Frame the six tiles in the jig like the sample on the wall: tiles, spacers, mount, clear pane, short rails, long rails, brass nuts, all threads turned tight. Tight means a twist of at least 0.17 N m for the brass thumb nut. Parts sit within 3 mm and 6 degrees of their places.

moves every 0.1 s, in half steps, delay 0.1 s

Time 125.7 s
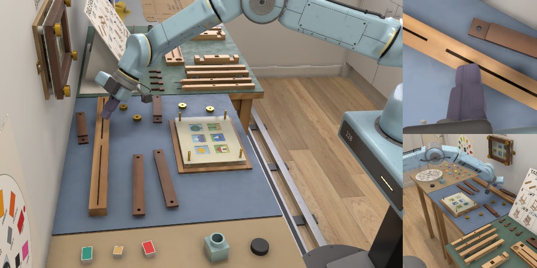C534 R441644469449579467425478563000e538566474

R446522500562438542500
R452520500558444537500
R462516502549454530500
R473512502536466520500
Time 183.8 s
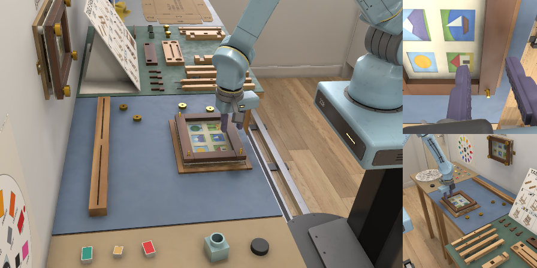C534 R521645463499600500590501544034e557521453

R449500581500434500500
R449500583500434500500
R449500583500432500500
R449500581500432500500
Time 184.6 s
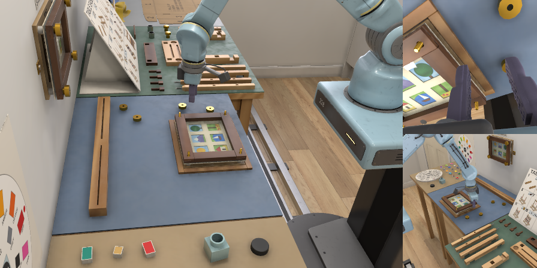C534 R499645501499600500508500600034e544527490

R477530535501472502500
R491530515500488500500
R499520503
hold
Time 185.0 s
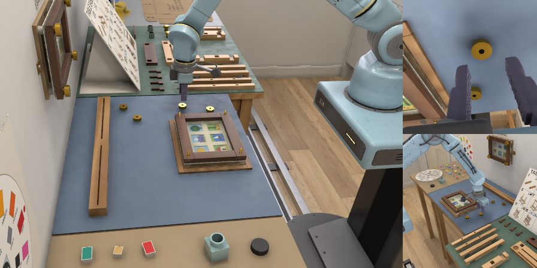C534 R494650509499600500484500599034e541534499

R500500500
hold
R499504498
R499518498
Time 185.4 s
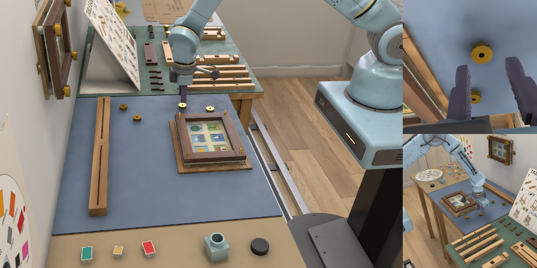C534 R494651509499600500484500599034e540534499

R500534500
R500536500
R500526500
R499514503
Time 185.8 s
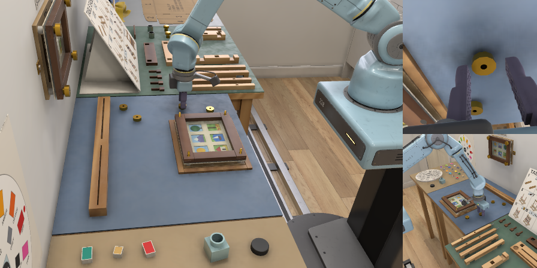C534 R494657509499600500485500599034e538538499

hold
hold
R500498500501500502486
hold
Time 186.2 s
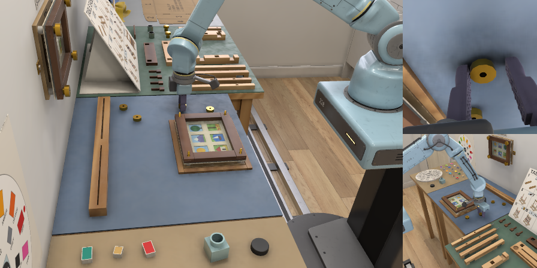C534 R494659509499600500485500599034e537540500

hold
hold
R500500500500500500493
hold
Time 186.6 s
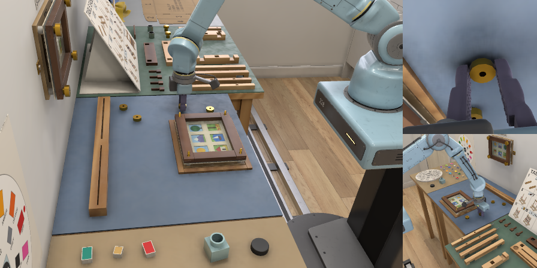C534 R494659509498600500485500599024e537540500

hold
hold
R502470499
R507438497500496500500
R520424490500484500500
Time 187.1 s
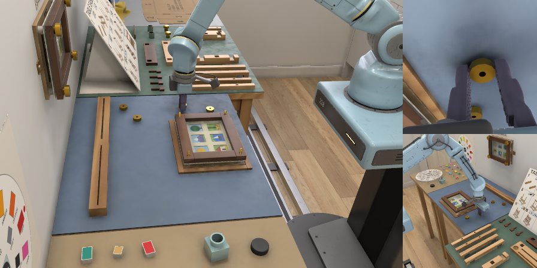C534 R494657509498600500485500599024e538538500

R534430482499470498500
R554444469499454498500
R572460460500438500500
R584478453500428500500
